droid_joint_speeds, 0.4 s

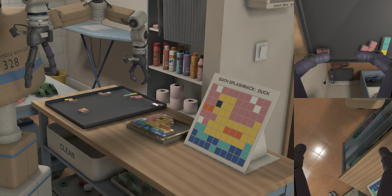R joints 155 29 -126 108 -77 51 67, 336 -268 358, 0 0 -100, 0 100 0, 126, tips 0 -74 146, 0 74 147. L joints 112 59 -127 72 -75 16 66, 389 540 114, 0 -1 -100, -81 58 0, 42, tips 0 30 130, 0 -29 131. Torso joints 522. Base. Camera 943 -1324 688, -25 91 -32, 96 27 1

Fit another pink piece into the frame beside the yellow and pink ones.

[0.01, -0.01, 0.00, -0.01, -0.01, 0.02, -0.02, 0.00, 0.000, 0.000, 0.000, 0.000, 0.000, 0.000, -0.45, 0.10, -0.06, -0.72, 0.30, 0.22, -1.27, 0.67, 0.000, 0.000, 0.000, 0.000, 0.000, 0.000, -0.006, 0.000, 0.000, 0.000]
